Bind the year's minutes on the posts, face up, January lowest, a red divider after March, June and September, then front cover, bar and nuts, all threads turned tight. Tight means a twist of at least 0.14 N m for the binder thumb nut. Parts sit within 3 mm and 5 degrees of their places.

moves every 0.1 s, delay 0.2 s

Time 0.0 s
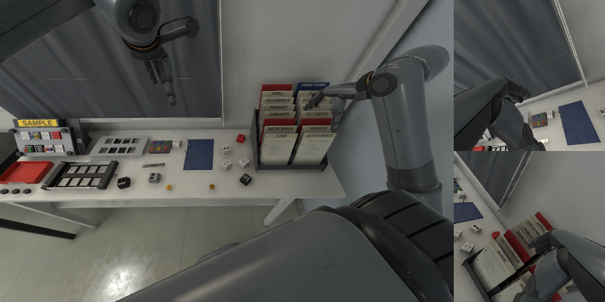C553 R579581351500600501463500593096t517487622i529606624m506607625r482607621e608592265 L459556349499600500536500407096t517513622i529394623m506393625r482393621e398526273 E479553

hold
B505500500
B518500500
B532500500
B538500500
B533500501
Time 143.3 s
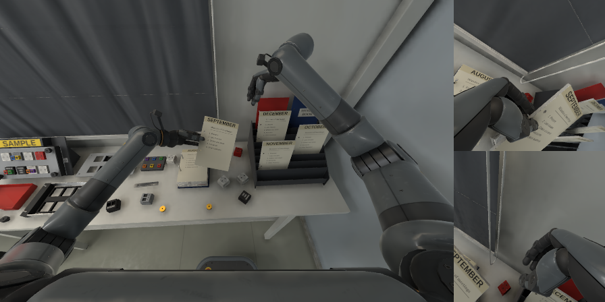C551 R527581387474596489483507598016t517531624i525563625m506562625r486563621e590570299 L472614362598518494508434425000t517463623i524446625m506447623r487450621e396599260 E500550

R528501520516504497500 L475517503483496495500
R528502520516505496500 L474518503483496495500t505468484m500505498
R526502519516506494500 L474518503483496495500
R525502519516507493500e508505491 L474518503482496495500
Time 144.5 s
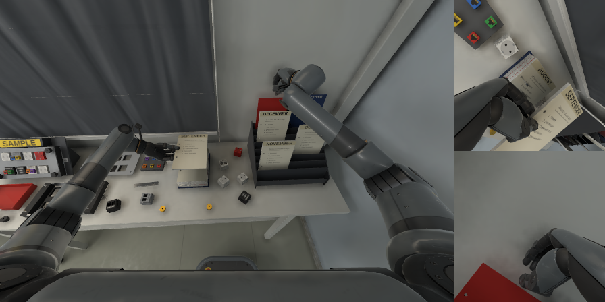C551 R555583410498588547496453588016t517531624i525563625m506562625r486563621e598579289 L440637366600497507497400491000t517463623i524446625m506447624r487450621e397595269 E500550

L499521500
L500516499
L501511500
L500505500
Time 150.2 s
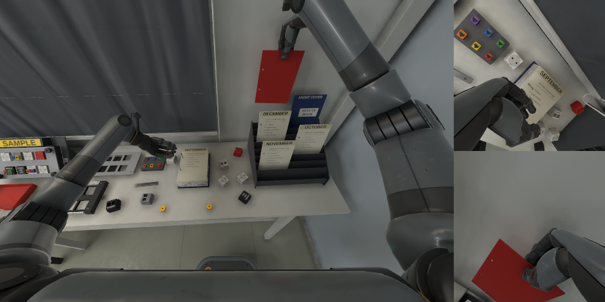C551 R549547403497600506494493600000t517540623i524553624m506551624r487550620e586549306 L438631365598520496519404481019t517471624i525436625m506435625r486435621e393589270 E500550

R464523470489500506500 L531477496522509496500e498506489
R464523471490499506500 L531477496522507496500
R464523472490499506500 L530476495522504498500
R464525471489499506500 L531476495522502499500
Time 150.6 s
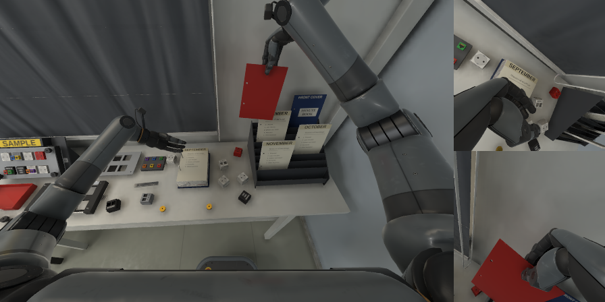C551 R534556390488599492494507600000t517540623i524553624m506551624r487550620e585554306 L451621363598517486508414449019t517471624i525436625m506435625r486435621e392591266 E500550

R467527472490499506500 L531476494522500501500
R469531475491499506500 L530476494522499502500
R473537478492500505500 L528479494520498502500
R476541480493500504500 L524482495517497502500
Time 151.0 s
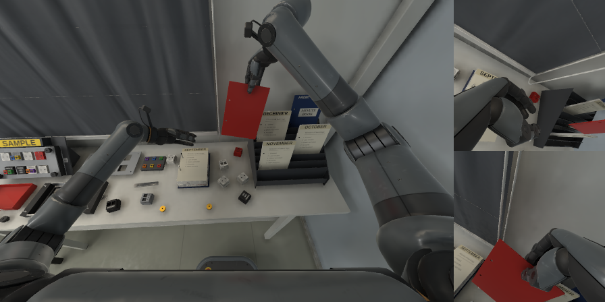C551 R518568377480595477491521597000t517540623i524553624m506551624r487550620e583562305 L465610361597522490507436424019t517471624i525436625m506435625r486435621e393595260 E500550

R479539484494500504500 L516487497512498501500
R483533487495500503500 L510492498507499501500
R489524491497500502500t505531484m500493497 L504497499
R493515494498499501500
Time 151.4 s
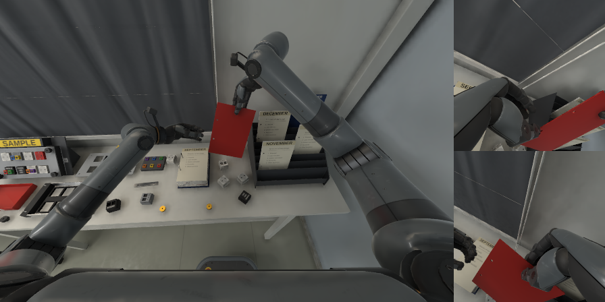C551 R508584369474591468490530595000t517540623i524553624m506551624r487550620e581573303 L473604359597526498510455411019t517471624i525436625m506435625r486435621e394598256 E500550

R497507497
R499501499 L500500500
hold
hold
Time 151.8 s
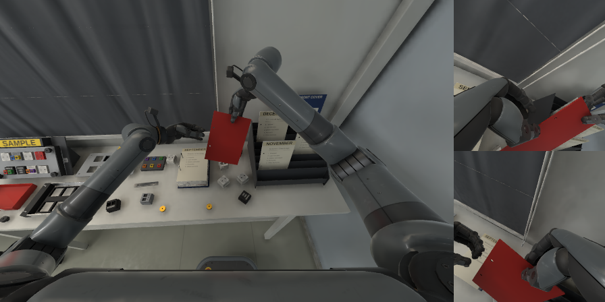C551 R505590366473590466488533594000t517540623i524553624m506552624r487551620e580577301 L474603359596526499511456411019t517471624i525436625m506435625r486435621e394598255 E500550

L505500500502500500500
L510500501503499500500
L516502500502499500500
L520503500502500500500t500497500i500503500m500503500r500502500
L518503500501500500500t500494500i499505500m500506500r500504500
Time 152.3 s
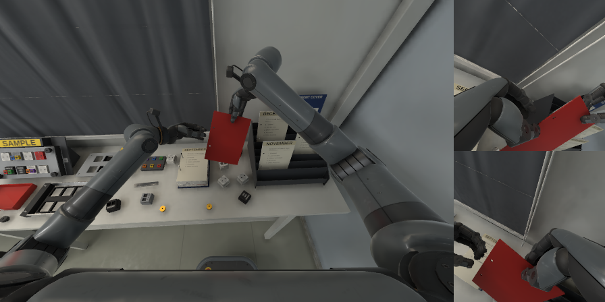C551 R505590366473590466488532594000t517540623i524553624m506552624r487551620e580577301 L476603359596526500511458410019t517471624i525436625m506435625r486435621e395599256 E500550

L513503499i499506500r500504500
L507502499t500495500i499506500m500506500r500504500
Lt500495500i499506500m500506500r500504500
Lt500495500i499506500m500506500r500504500
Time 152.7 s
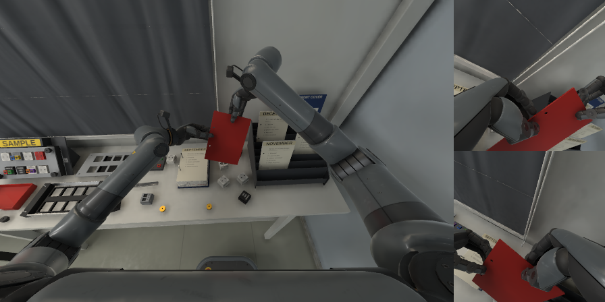C551 R505590366473590466488532594000t517540623i524553624m506552624r487551620e580577301 L483605359596527500511459409010t517466624i525440625m506440625r486439621e399602257 E500550

Rt504524489i499487494m500495497 Lt500495500i500505500m500505500r500505500
Rt501508497i500495498m500498499r500499500 Lt500499499i500502499m500501499r500505500
Rt500499500i500501500m500501500r500501500 Lt501487495i499508496m500504497r501509500
Rt500499500i500501500m500501500r500502500 Lt503475489i499514494m500507496
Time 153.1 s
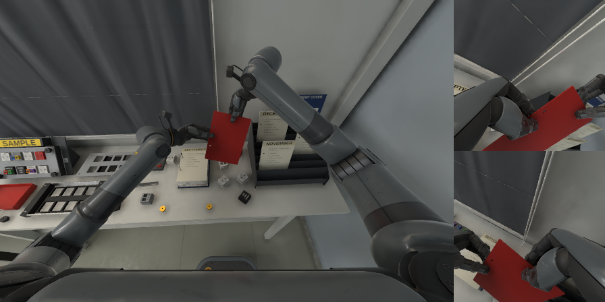C551 R505590366473590466488532594000t517540623i524553624m506551624r487551620e580577301 L484605359596527500511459409000t517462624i524446625m506446626r487444621e399603257 E500550

Rt500499500i500502500m500502500r500503500 Lt505468483i499518491m500509495r500505498
Rt500498500i500502500m500503500r500503500 Lt505469484r501507497
Rt500495500i500505500m500507500r499507500
Rt500494500i501507500m500508500r499509500 Lm500509496r500506497
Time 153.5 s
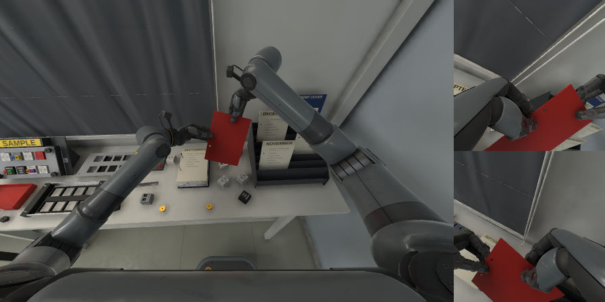C551 R505590367473590466488532594001t517537623i524555625m506553624r487552620e580577301 L484605359596527500511459409000t517460623i524448625m506448624r487448622e399602257 E500550

Rt500496500i501507499 Li498519491r500506497
Ri501505499r500504501 Lm500508496
Ri500501500
R501497501i500499501
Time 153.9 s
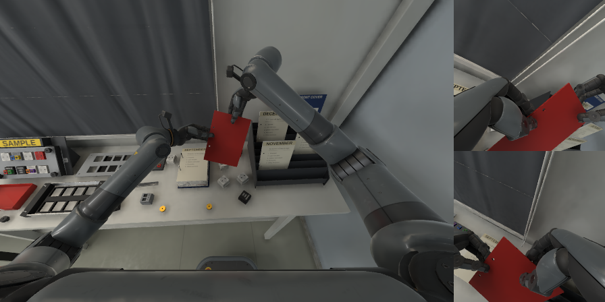C551 R505590366473590466488533594014t517532623i525563624m506561624r486561620e580577301 L484605359596527500511459409000t517460623i524447625m506449624r487450621e399602257 E500550

R503493503i500498501
R507487506
R512484509501500500500
R521486509503500501500i500498499 L498502500498499500500
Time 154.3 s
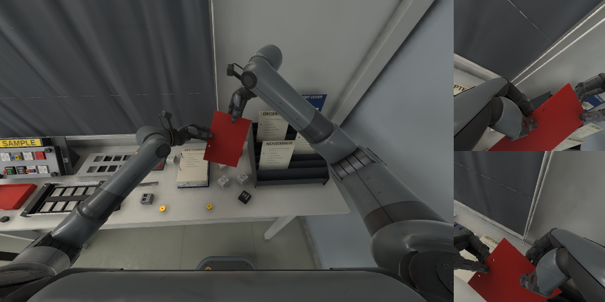C551 R506588367473590466488532594015t517531623i525564625m506562624r486563621e580576301 L484605359596527500511459409000t517460623i524447625m506449624r487450621e399602257 E500550

R529490508505499501500 L494505501496499499500
R539496506506498500500 L488508502492498498500
R547502505508498500500i500501500e531503481 L483512502489498497500
R550505504509498500500 L479516503486497496500
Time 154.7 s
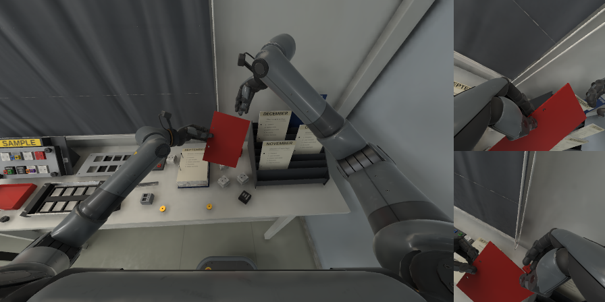C551 R514583371473591469487528595014t517531623i525562624m506562624r486563621e584574301 L483606359597526500512457411000t517460623i524447625m506449624r487451621e399602257 E500550

R551506504509499499500 L476518504485497496500
R550507504509500498500 L474518504484497496500
R548507504509500498500 L473518504483497496500
R548508503509501498500 L473519504482497496500
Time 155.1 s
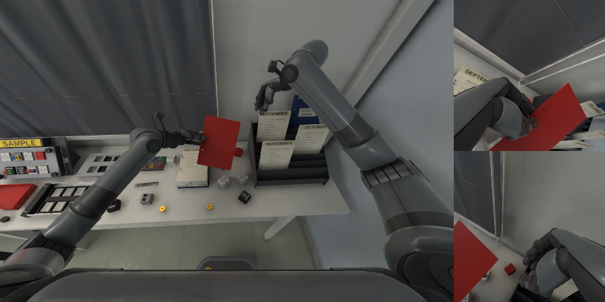C551 R535585374474594480485516598015t517531623i525563624m506562624r486563621e597576291 L474612361598521500513439421000t517460623i524447625m506449624r487451621e397601257 E500550

R550509503510501497500 L473519504483496496500
R550509503510502496500 L474519504483496497500
R550509503510503495500 L474520504483497497500
R549510503510503494500 L473519504483497496500
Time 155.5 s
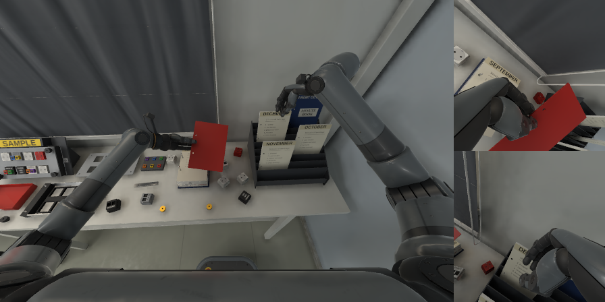C551 R557588376477597494486503599015t517531623i525563624m506562624r486563621e607579279 L462620363599515501512421440000t517460623i524447625m506449624r487451621e395598258 E500550

R548511503510504493500 L474518504484497496500
R548511503511505493500 L474518504484497496500
R547511503511505493500 L475520504483496496500
R542511503509504494500 L477521503485497497500
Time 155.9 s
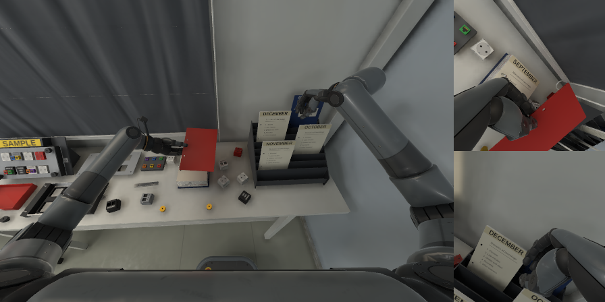C551 R578592378485598510490489599015t517531623i525563624m506562624r486563621e614580268 L451629364600509502509408463000t517460623i524447625m506449624r487451621e395596262 E500550

R534509502508503494500 L481522503488498498500
R525506502506502495500 L487523502491498498500
R515504501503502497500 L493524501494499499500
R507501500 L496523500t505470485i498520490m500506497
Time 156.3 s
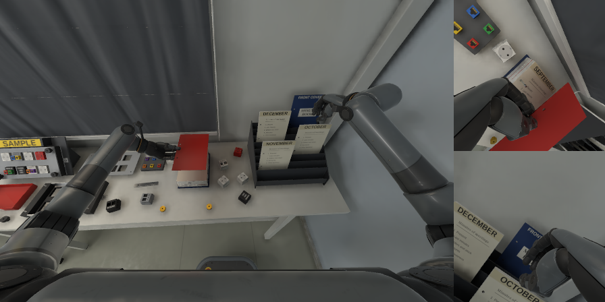C551 R597597379495597525494475597015t517531623i525563624m506562624r486563621e617582259 L441637366600505505506401484000t517460623i524447625m506449624r487451621e397595268 E500550

L499519500
L500514500
R500500500501500500500 L500509500
L500505500500499500500
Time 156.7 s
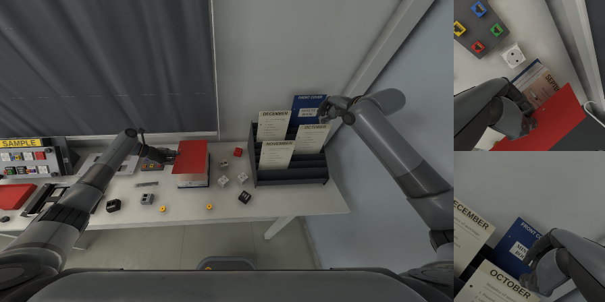C551 R601598380498596527495473596015t517531623i525563624m506562624r486563621e617582257 L439647366600504506505401490000t517460623i524447625m506449624r487451621e401596272 E500550

R499500499500500500500
R499500499
hold
hold
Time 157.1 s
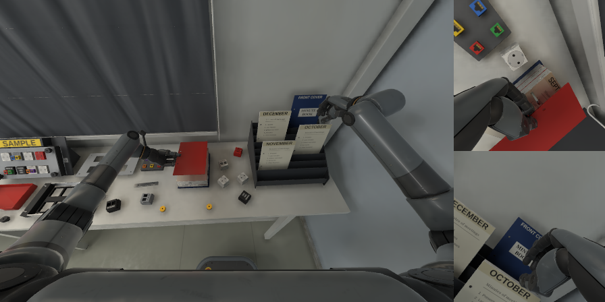C551 R601598380498596528495472596015t517531623i525563624m506562624r486563621e617583257 L439650366600504507505401490000t517460623i524447625m506449624r487451621e402597272 E500550

L500500500
hold
R500502501 L500501499
R500504501 L500503499501499501500
R500505502 L500504499501499502500
R500505501 L500504499501499502500
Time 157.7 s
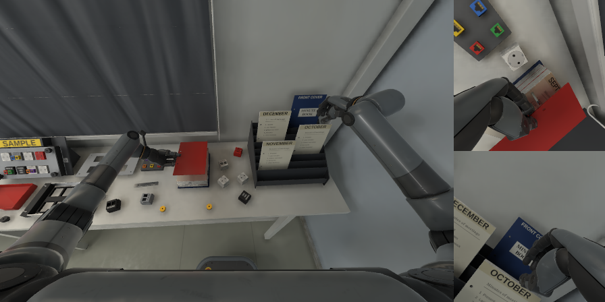C551 R601598380498596528495472596015t517531623i525563624m506562624r486563621e617583257 L439650366600504507505401490000t517460623i524447625m506449624r487451621e402597272 E500550

R500505501 L500505499
R500505501 L500505499500499501500
R500505502 L500505499
R500505502 L500505500500500502500
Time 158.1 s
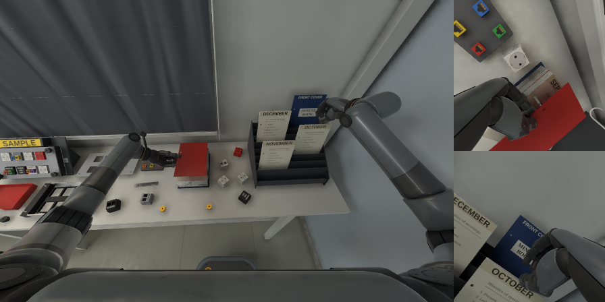C551 R601600381498596528495472596015t517531623i525563624m506562624r486563621e616584258 L439652366599507508508401488000t517460623i524447625m506449624r487451621e402597271 E500550

R500505501 L500504500500500504500r500505497
R500505501 L501502500500500506500
R500505501 L500501499500500507500
R500505501 L500501500500500507500
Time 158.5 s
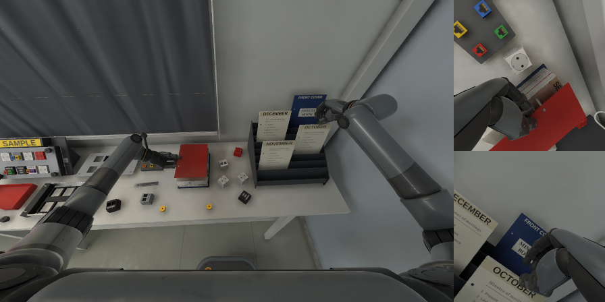C551 R601603381498596528495472596015t517531623i525563624m506562624r486563621e616584258 L439654366599510509511401489000t517460623i524447625m506449624r487451620e402598271 E500550

L500501500500500507500
L501501500500500506500
hold
hold
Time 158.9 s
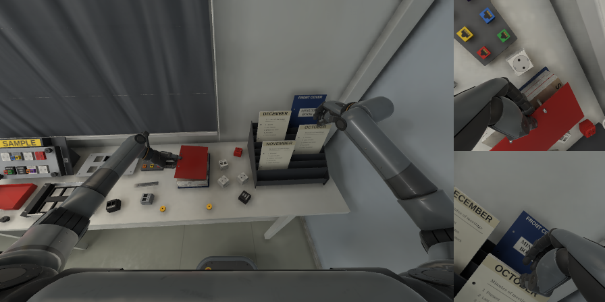C551 R601605382498596528495472596015t517531623i525563624m506562624r486563621e615585258 L439655366597521509522403489000t517460623i524447625m506449624r487451620e400597270 E500550

hold
R500505499 L500499500500500501500t502484494i499511496m500503499r500502499
R500510499499500499500 L500499500499500502500t500501500i500501500m500501500r500501500
R501514498 L500499500498500503500i500499500m500499500r500499500
